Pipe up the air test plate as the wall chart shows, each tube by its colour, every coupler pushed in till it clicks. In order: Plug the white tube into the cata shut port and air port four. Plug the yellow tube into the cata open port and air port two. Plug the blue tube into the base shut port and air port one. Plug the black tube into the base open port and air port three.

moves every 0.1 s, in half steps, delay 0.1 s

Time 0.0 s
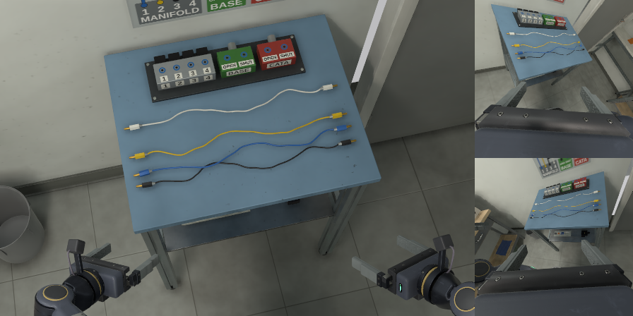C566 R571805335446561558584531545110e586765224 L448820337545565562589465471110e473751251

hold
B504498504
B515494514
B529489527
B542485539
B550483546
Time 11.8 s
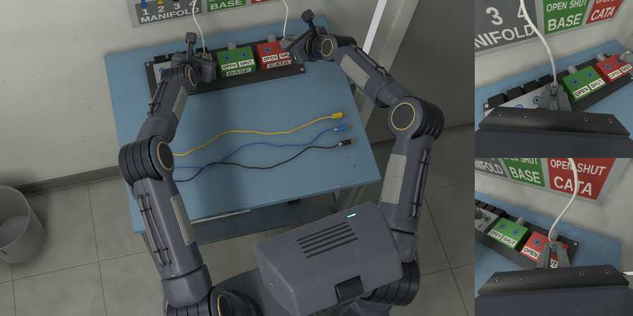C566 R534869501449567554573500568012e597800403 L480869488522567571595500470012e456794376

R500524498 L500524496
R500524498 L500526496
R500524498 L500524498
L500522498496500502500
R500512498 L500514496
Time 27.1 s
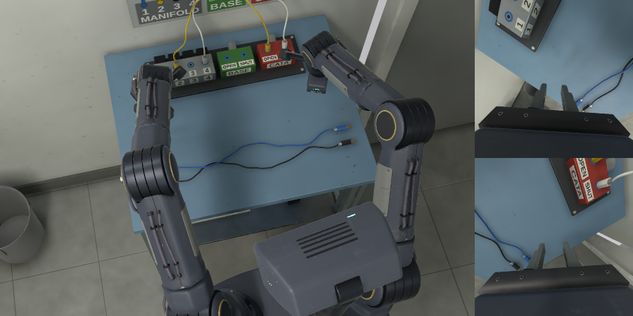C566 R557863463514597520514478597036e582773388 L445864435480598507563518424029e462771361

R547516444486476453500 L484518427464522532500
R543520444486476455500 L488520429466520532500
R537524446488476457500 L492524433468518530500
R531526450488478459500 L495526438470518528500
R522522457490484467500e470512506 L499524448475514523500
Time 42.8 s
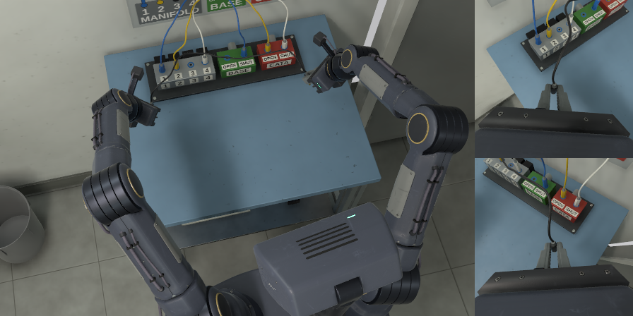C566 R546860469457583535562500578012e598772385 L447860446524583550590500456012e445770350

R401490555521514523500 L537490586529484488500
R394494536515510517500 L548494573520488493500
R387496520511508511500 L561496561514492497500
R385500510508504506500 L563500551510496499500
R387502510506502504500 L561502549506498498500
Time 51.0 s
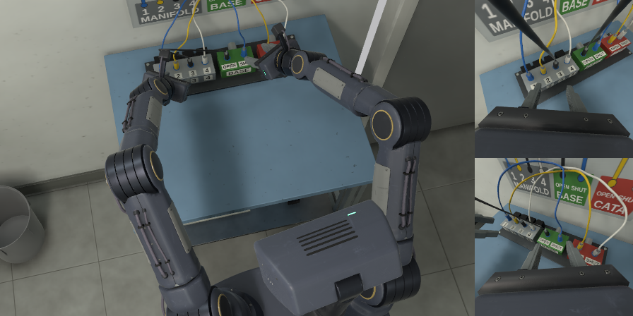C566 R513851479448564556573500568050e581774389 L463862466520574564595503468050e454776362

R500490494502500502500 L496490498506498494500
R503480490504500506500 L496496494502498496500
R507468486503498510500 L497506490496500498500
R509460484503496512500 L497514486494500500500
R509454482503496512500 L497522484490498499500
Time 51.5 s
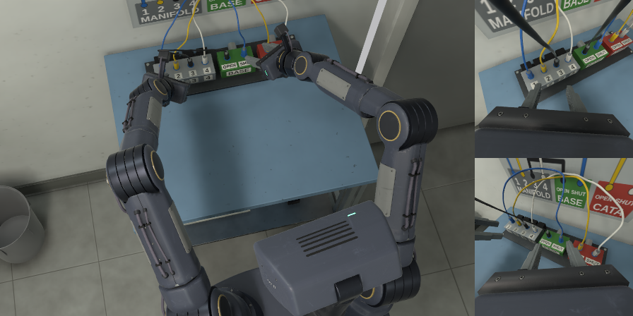C566 R514848478445561557573502568050e585773388 L462864465520575563595502468050e454776363

R509454480503496514500 L499528484488498501500
R511452481505496514500 L501530484486498501500
R513452483505496514500 L499530482484498503500
R509450482503496514500 L499530482484498503500
R509452482503498514500 L499528482486498503500
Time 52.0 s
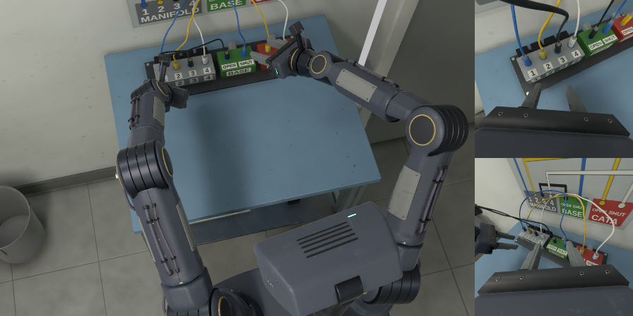C566 R517836473436551557570508571050e599772384 L461871461517583553595500470050e459777366

R509458482503498514500 L497524484488498503500
R509462484503498512500 L499520486488500503500
R505474488504496508500 L499514490492500502500
R500484494 L500508492
R500494496 L500502496498500500500
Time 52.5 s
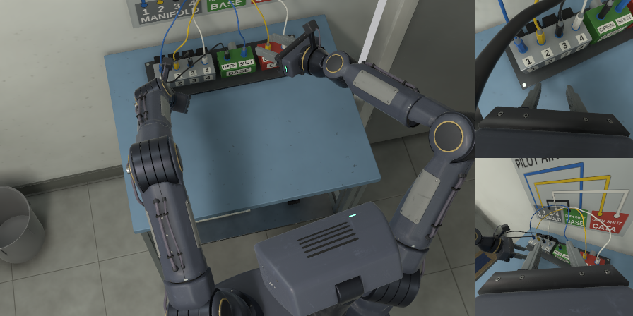C566 R519825470430542557567513573050e609773381 L461878458515589543596499471050e463779369

hold
L500498498
hold
R498498498502498500486
R492500496506496496500
R482504495513490489500
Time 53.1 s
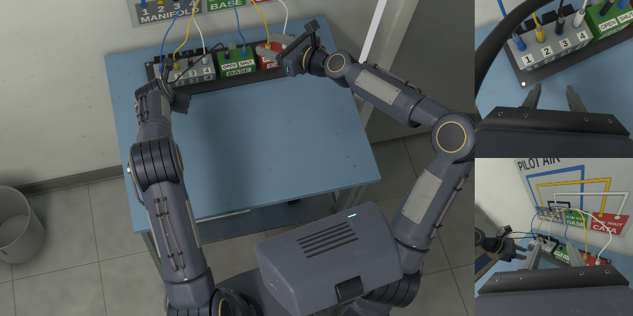C566 R519825469429541557566513574050e610773381 L461878457515589543596498471050e463780369

R468506490519480481500
R460508490525474475500
R453510487532468472500
R451514485534466470500
R453512487536466470500
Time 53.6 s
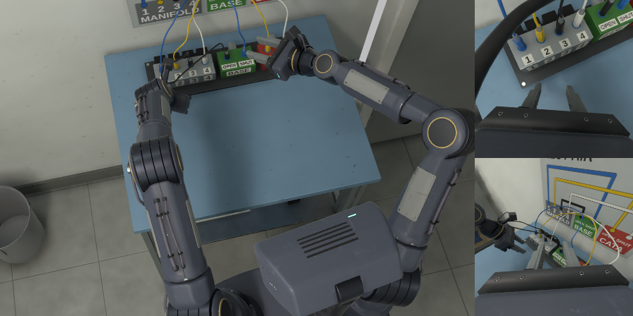C566 R510827468426544551551486585036e605775385 L461878458515589543596498471050e463780369

R451512485536466470500
R449512485536466470500e467516522
R451514487534466470500
R453514487534466470500
R451512487536466468500
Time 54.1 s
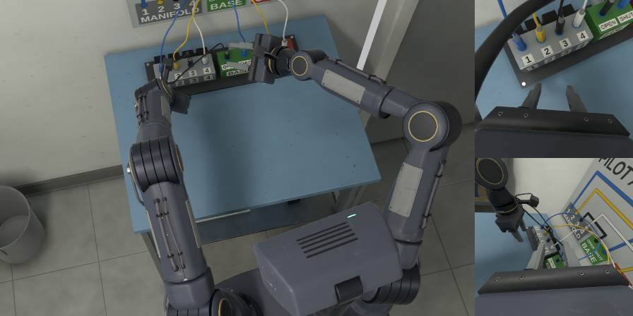C566 R496831465425551542513448585036e597778390 L461878457515589543596498471050e463780369

R451512487536466468500
R455512488534468470500
R460512490529472476500
R466508490525476479500
R478506493517484485500
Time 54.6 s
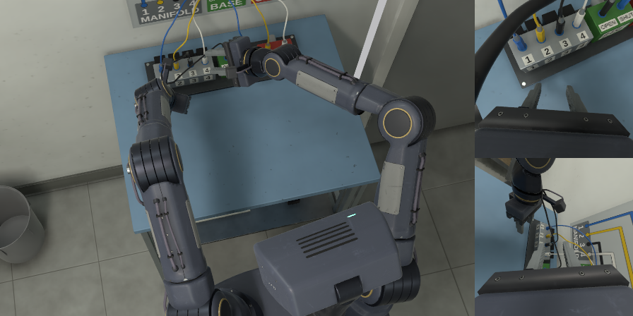C566 R484835462428559537472427562036e585780393 L461878457515589543596498471050e463780369

R488500495511490491500
R496500498
hold
hold
R494504500500500500488
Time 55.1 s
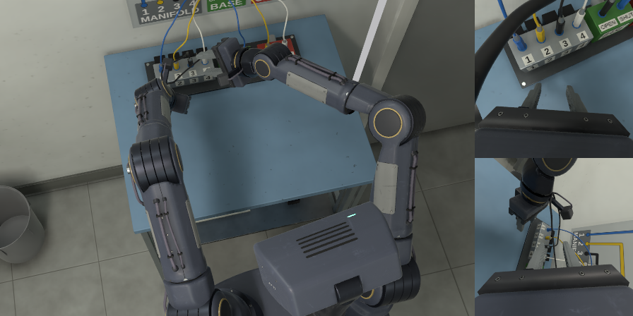C566 R480836462430562536461425553036e581780394 L461878457515589543596498471050e463780369

R484512501
R472520505
R466526508
R470524508
R474520507500502502476
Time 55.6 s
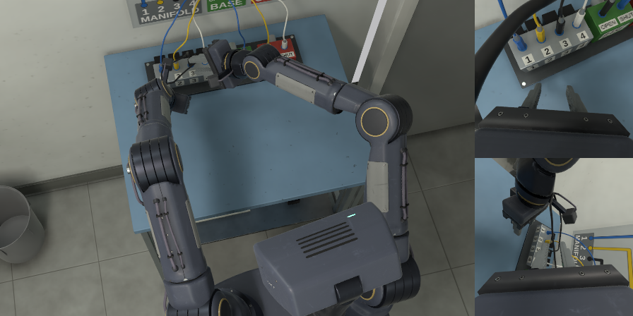C566 R474841464430562536461425553024e576784396 L461878458515589543596498471050e463780369

R480516507
R486512505500500500500
R494506504
R498500500
hold
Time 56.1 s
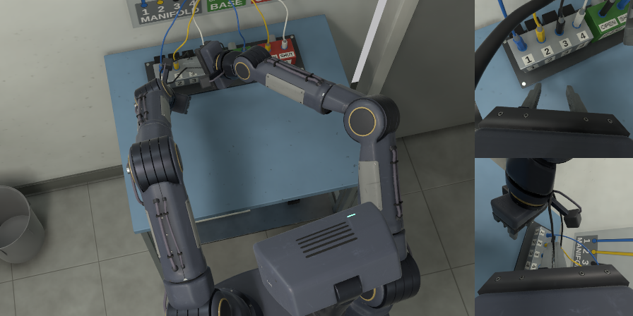C566 R469845466430562536461425553002e571788398 L461878458515589543596498471050e463780369

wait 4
R502498498
hold
hold
hold
R504494498498500502500 L502500498
R504488500496500504500 L506500500
R506482504492500508500 L512502501
R508476504487500509500 L514504501
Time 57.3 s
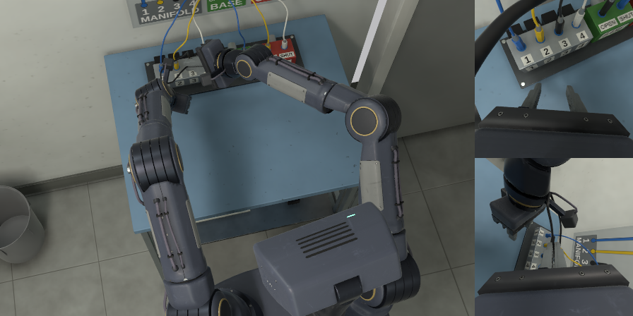C566 R470844466429561534463425555002e572788398 L462879458515589543596498471050e463780369

R510472507485500511500 L514506501
R510470507485500513500 L516506503
R510470507485500513500 L516506503
R508472506485500511500e511524513 L514506503
R506480504490500507500 L512504501
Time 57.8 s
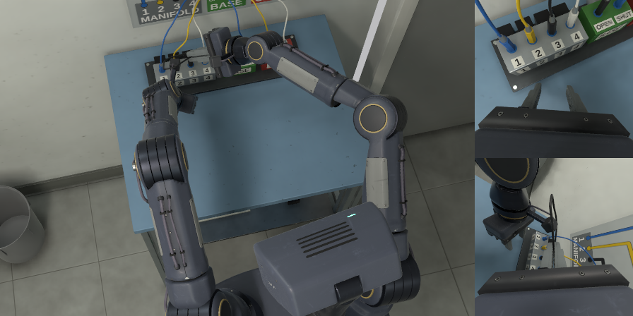C566 R472836468422557527471430565002e576792401 L466881459515589543596498471050e465781371

R504486502494500506500
R502492498 L504498498
hold
hold
hold
L499498490
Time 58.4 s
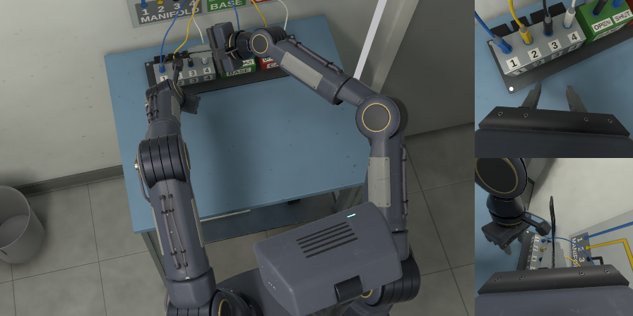C566 R473834469420556524473432568002e578794402 L467881459515589543596498471050e466781371

L495498480502500500500
L490496465504500500500
L486496453506500498500
L483494443506500498500
L479492439508500496500
